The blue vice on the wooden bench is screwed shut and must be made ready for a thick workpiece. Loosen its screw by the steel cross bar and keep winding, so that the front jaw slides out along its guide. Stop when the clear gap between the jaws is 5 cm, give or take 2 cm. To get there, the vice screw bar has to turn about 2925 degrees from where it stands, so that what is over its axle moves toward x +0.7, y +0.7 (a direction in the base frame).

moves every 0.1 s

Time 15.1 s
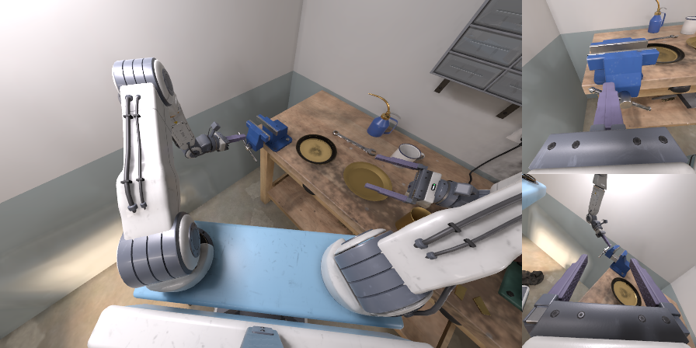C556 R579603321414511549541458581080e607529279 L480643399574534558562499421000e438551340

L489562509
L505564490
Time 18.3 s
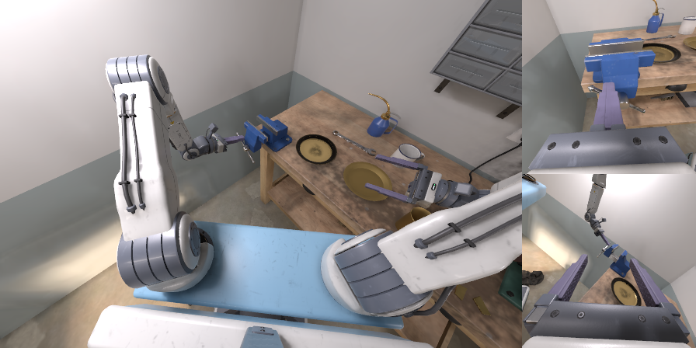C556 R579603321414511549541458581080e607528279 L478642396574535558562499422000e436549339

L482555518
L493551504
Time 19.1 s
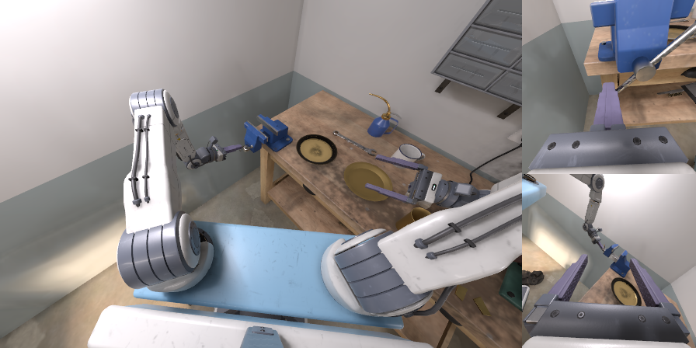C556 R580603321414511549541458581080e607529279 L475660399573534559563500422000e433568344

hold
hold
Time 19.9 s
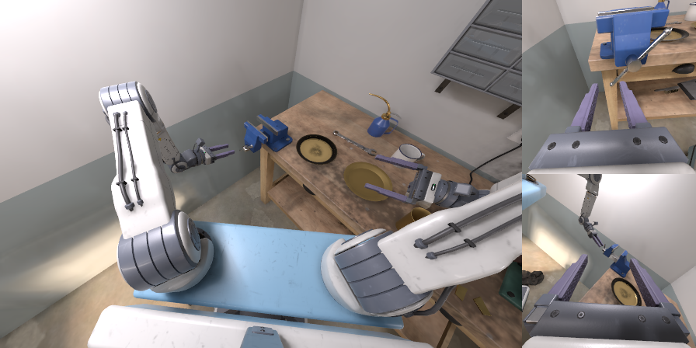C556 R579603321414511549541458581080e607529279 L462653389573534559563500423052e424561339

L463467469500500500540
L470469475
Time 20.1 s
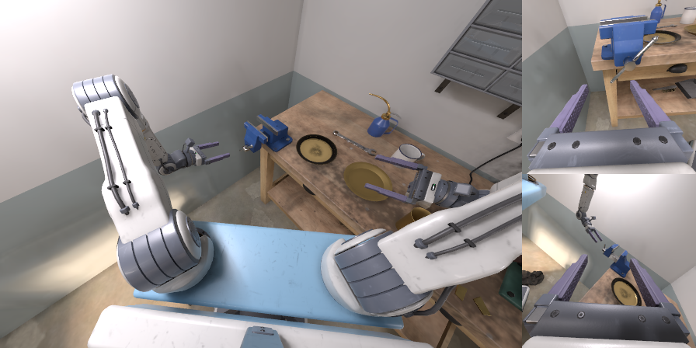C556 R579603321414511549541458581080e607529279 L457649385573534559563500423080e418555334

L480477484
L490487492
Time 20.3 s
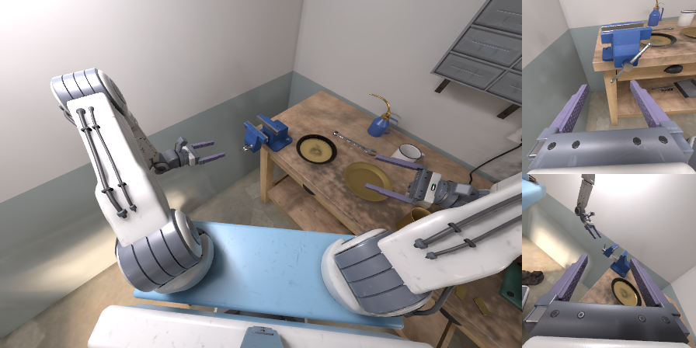C556 R579603321414511549541458581080e607529279 L452643381573534559563500423080e415550331

R501500500
hold
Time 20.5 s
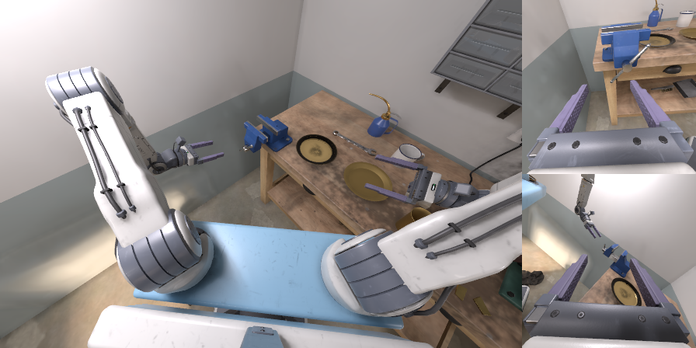C556 R579603321414511549541458581080e607529279 L452643381573534559563500422080e414549330

hold
L500500500
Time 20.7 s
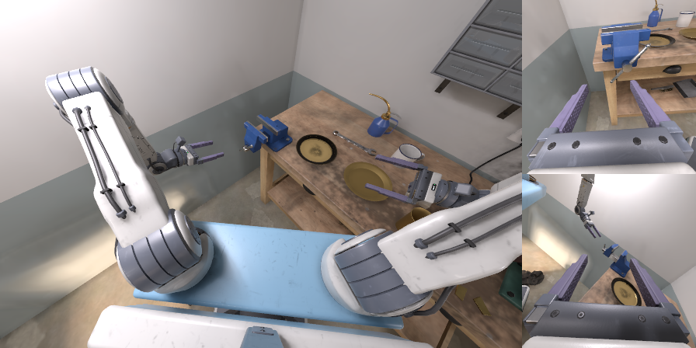C556 R580603321414511549541458581080e607529279 L452643381573534559563500422080e414549330

hold
hold
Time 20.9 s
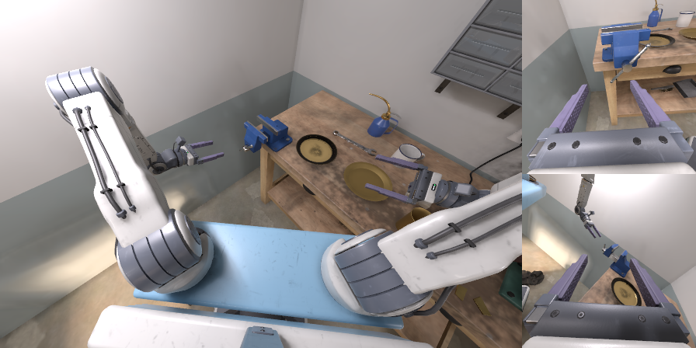C556 R580603321414511549541458581080e607529279 L452643381573534559563500422080e414549330

hold
L500500500
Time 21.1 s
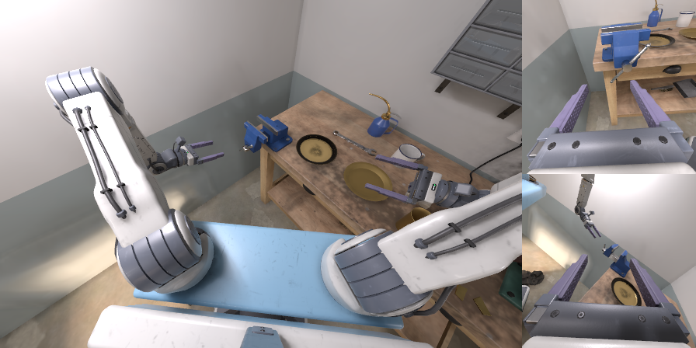C556 R580603321414511549541458581080e607529279 L452643381573534559563500422080e414549330

done
